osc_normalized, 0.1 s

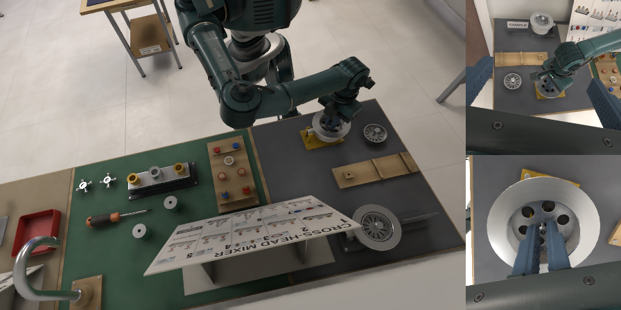R 412 -9 76, 1 -2 -100, 100 9 1, 10. L 342 147 434, 64 -51 -58, -62 -78 1, 110. Base. Camera 663 -465 763, -44 18 -88, 55 83 -11

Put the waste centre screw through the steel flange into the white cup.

[-0.001, -0.002, -0.013, 0.000, 0.000, 0.000, 0.86, 0.000, 0.000, 0.000, 0.000, 0.000, 0.000, -1.00, 0.000, 0.000, 0.000]
